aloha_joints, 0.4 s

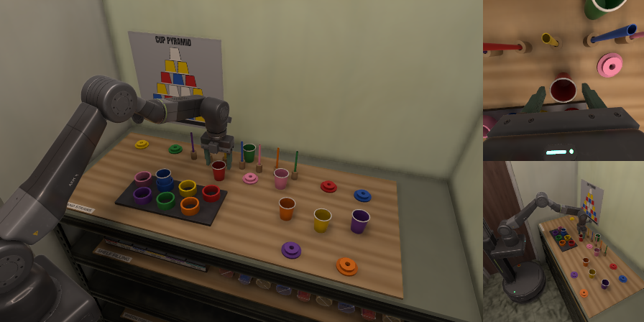R joints -1 65 42 0 72 -16, 762 -56 77, 0 0 -100, 29 -96 0, 72. Torso joints 475. Base. Camera 9 -699 826, 65 47 -60, 58 -82 -1
[-0.012, 1.142, 0.738, 0.003, 1.259, -0.282, 0.66, 0.475, 0.000, 0.000, 0.000]

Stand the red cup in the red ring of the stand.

[-0.013, 1.152, 0.746, 0.003, 1.239, -0.281, 0.66, 0.475, 0.000, 0.000, 0.000]
